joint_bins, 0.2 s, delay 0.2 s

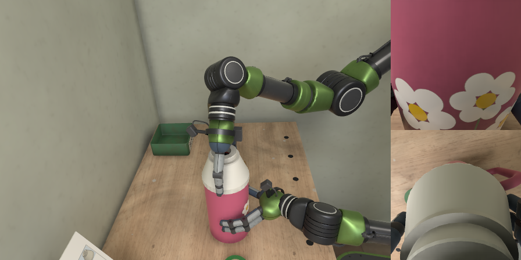R joints -33 57 61 32 -92 133, 632 212 208, 0 0 -100, -1 -100 0, 108, tips 0 -61 145, 12 63 147, -12 64 147. L joints 6 -9 108 68 -44 29, 630 208 79, 98 10 -19, 10 -99 0, 104, tips 0 59 145, 12 -62 146, -12 -62 146. Torso joints 618. Camera 507 735 686, 28 -79 -54, -96 -26 -11

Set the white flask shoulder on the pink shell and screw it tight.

126 125 135 116 134 148 188 128 128 128 128 128 128 128 128 128 128 128 128 128 128 128 180 128 128 128 128 128 128 128 128 128 128
